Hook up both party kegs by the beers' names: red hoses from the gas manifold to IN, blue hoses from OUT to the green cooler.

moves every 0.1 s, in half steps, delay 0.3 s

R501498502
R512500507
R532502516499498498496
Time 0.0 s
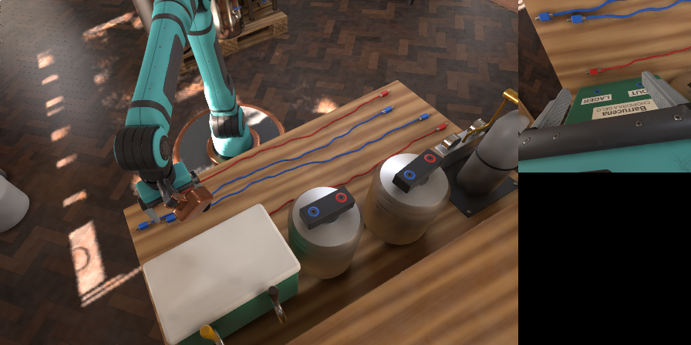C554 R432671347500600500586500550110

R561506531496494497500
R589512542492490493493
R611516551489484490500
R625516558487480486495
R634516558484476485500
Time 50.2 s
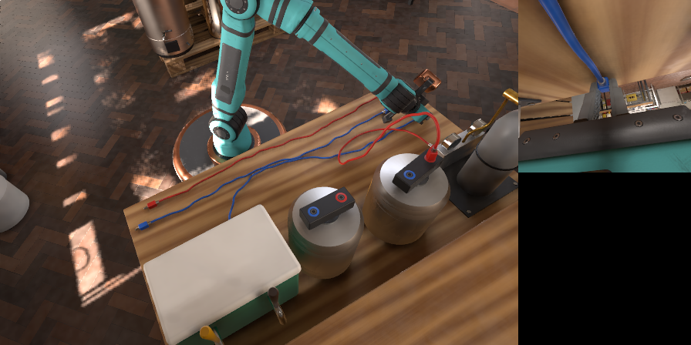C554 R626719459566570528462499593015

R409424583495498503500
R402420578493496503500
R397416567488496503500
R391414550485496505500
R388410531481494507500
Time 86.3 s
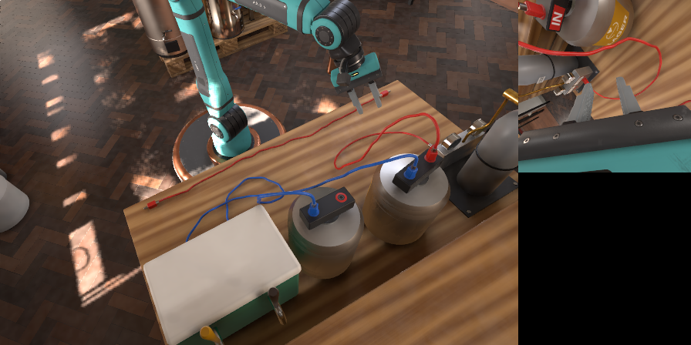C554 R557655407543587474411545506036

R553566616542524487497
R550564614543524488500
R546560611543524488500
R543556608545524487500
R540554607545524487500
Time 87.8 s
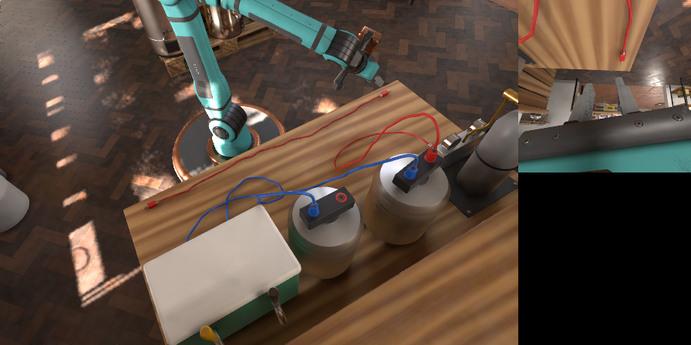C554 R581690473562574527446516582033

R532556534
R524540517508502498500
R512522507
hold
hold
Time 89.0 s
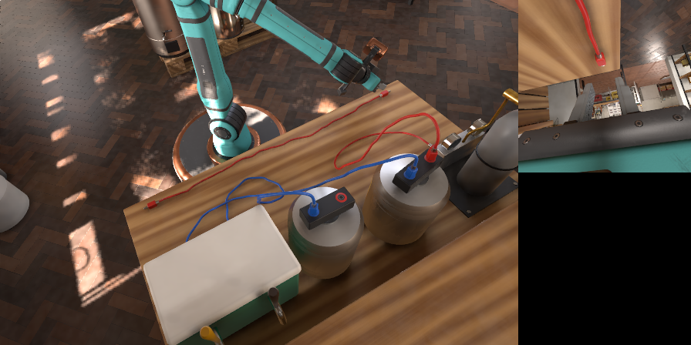C554 R590705486566566536453499588033

R534558515
R529554515
R520542510
R512530507
R504516505
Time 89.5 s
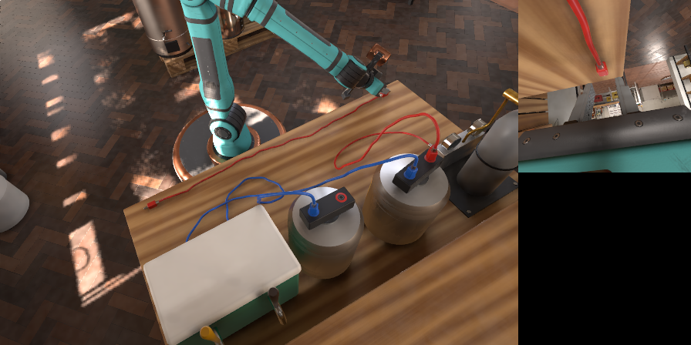C554 R596715489567566535453500588033

hold
hold
hold
R498498501500500500466
hold
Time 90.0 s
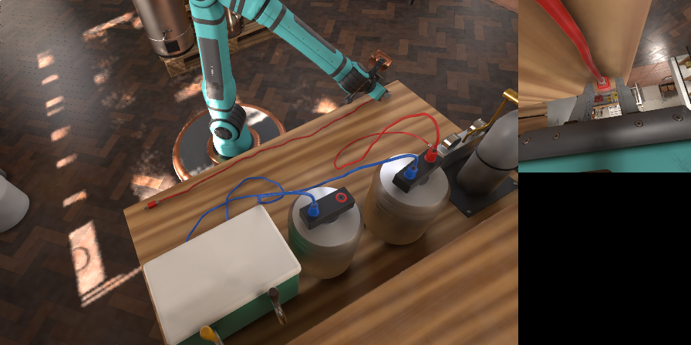C554 R599720490567565535454500589033

hold
hold
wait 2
R499478498499502503500
R502460495501508506500
R510448480502518513500
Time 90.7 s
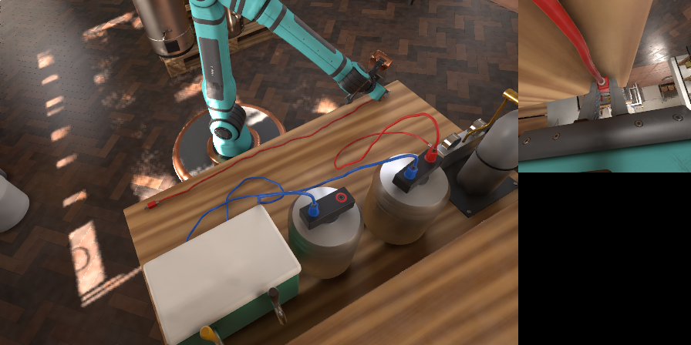C554 R599720490567566535454500589015

R520450464501528517500
R529462449500536522500
R533472440500540522500
R535482434500544522500
R536488432499546521500
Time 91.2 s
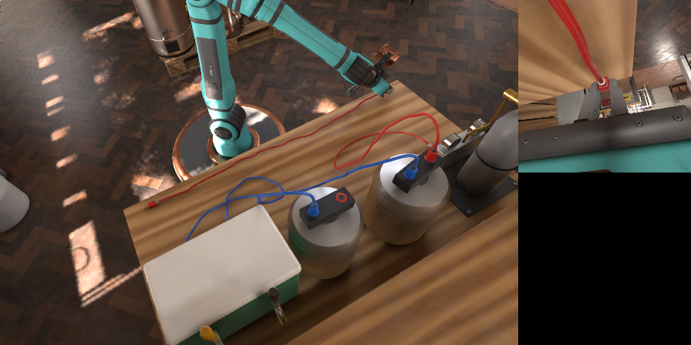C554 R601713486565570529463496593015

R537492429498548519500
R537492429496548515500
R537492429497548512500
R536494432495550509500
R538494431495550504500
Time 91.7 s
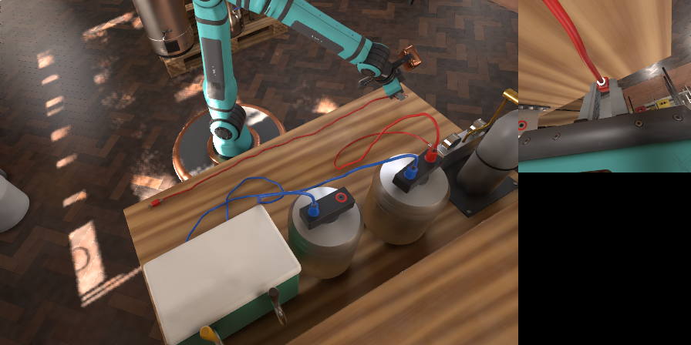C554 R609711473559580509494493600015

R538494431495550503500
R536496432493550499500
R536498432491550495500
R533502435490550494500
R533502438489550492500
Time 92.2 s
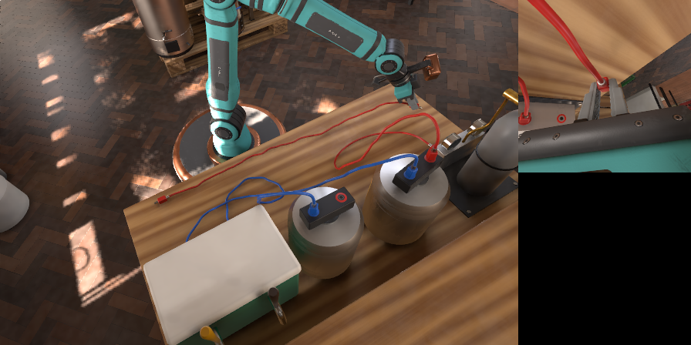C554 R618710457554583486531496595015

R530506442489550492500
R527508445487550491500
R526508448486548489500
R523510451484548490500
R523510451483546488500
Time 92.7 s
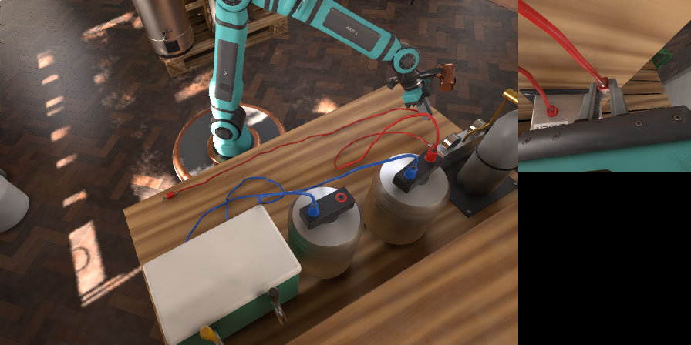C554 R625711445548579462562500579015

R522510452483542488500
R522510454485536487500
R520506457487530486500
R518504463489522490500
R514500469492514493500
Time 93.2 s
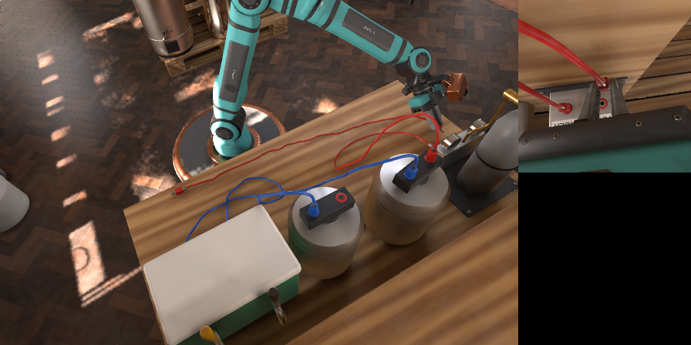C554 R629714436540571442581502558015

hold
hold
R499496498
hold
hold
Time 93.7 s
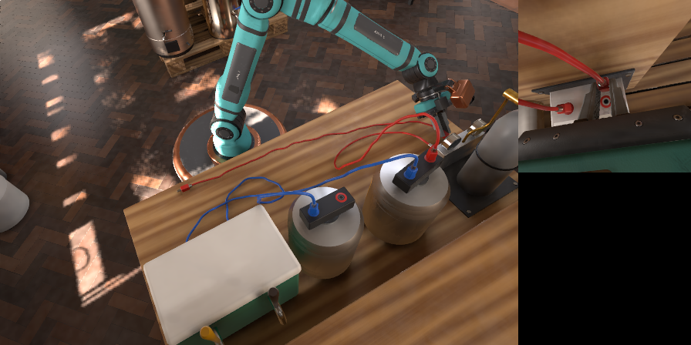C554 R633715429536566434588500548015

R498482490500502500500
R498470481
R500464471
R502470468
R506480471
R509488476
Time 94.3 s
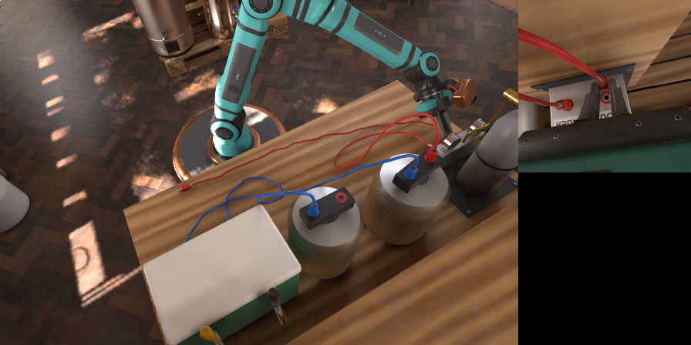C554 R633712427535566433588500547015

R509492478
R509496478
R510498475
R514500469
R515502466
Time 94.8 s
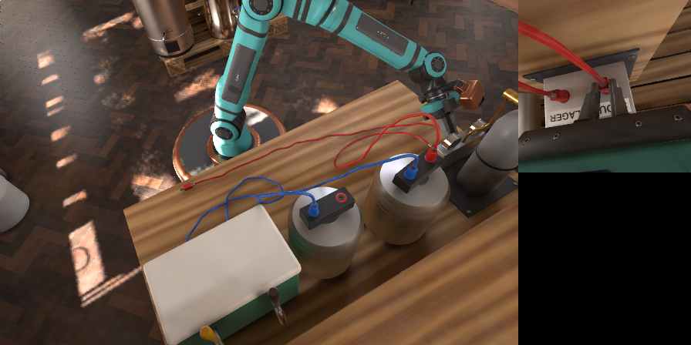C554 R635710422535566433588500547015

R519504465
R517504465496500497500
hold
hold
R508502485
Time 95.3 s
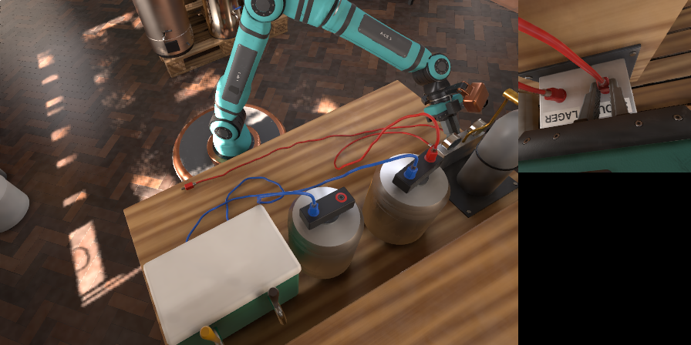C554 R636710419534567434588500547015

R504500494
R500498500
R497498504
R495498503
hold
hold
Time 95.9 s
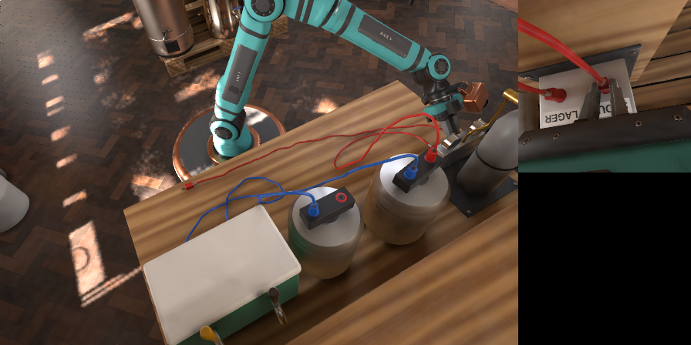C554 R636710419535566434589500546015

hold
R496496500500502500521
hold
hold
R496498502500500500500
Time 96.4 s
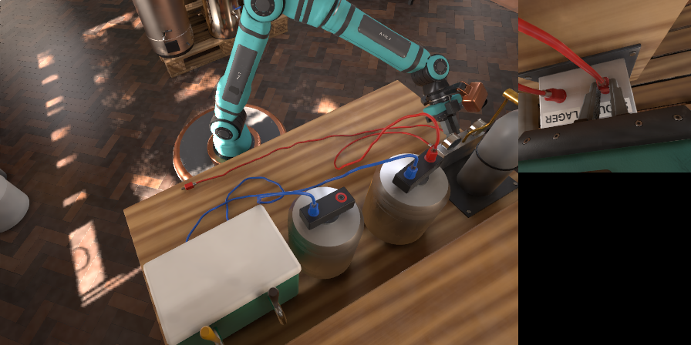C554 R636710419535565433588500547015

R494490510
R484478523
R466458540502502499500
R442444559505504496500
R415438569508506494500
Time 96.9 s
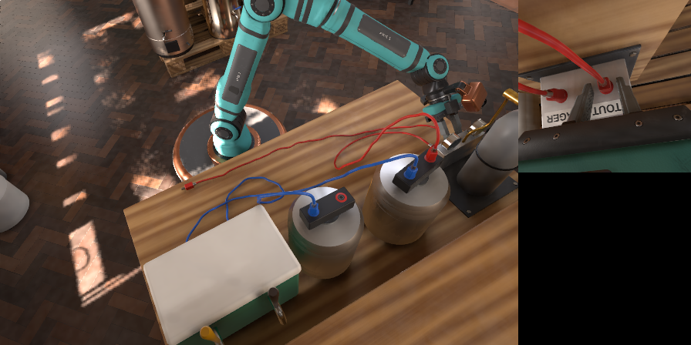C554 R635709420535566433589500546036

R394440570513510490500
R377450563516512488500
R367462552518516487500
R357476539520518486500
R353484526521522488500
